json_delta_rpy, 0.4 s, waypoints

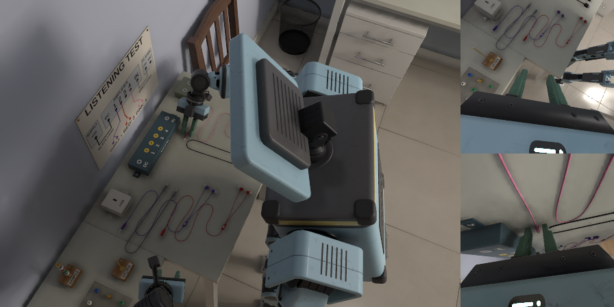R 480 -329 16, 15 58 -80, -97 25 0, 22. L 399 257 197, 5 -58 -81, -100 -9 0, 40. Base. Camera 211 553 1400, 6 -51 -86, -99 -16 2

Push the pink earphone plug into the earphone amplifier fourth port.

{"right": {"position": {"x": 0.0, "y": 0.0, "z": -1.9}, "rotation": {"roll": -0.4, "pitch": 0.2, "yaw": 0.0}, "grip": 0.00}, "left": {"position": {"x": 0.5, "y": -0.3, "z": -0.2}}, "base": {"forward": -0.3, "left": -0.1, "turn_left": 0.0}}
